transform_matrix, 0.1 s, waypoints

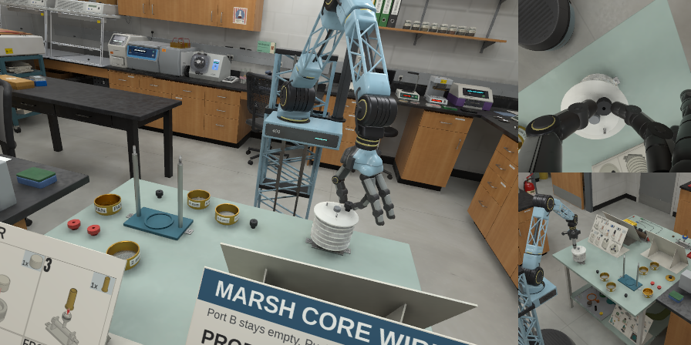R 657 271 170, 0 -1 -100, 58 81 0, 20, tips 0 -24 175, 30 115 165, 0 19 177, -30 115 165. Base. Camera 1526 151 619, -89 -17 -43, -24 96 11
matrix: -0.812 0.583 0.003 0.657 0.583 0.812 -0.006 0.271 -0.006 -0.003 -1.000 0.170; gripper: 0.020; thumb: 0.000 -0.024 0.175; index: 0.030 0.115 0.165; middle: 0.000 0.019 0.177; ring: -0.030 0.115 0.165
base: 0.000 0.000 0.000

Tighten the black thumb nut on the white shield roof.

matrix: -0.629 0.777 0.010 0.657 0.777 0.629 -0.004 0.271 -0.009 0.005 -1.000 0.170; gripper: 0.005; thumb: 0.000 -0.013 0.172; index: 0.030 0.109 0.169; middle: 0.000 0.004 0.172; ring: -0.030 0.109 0.168
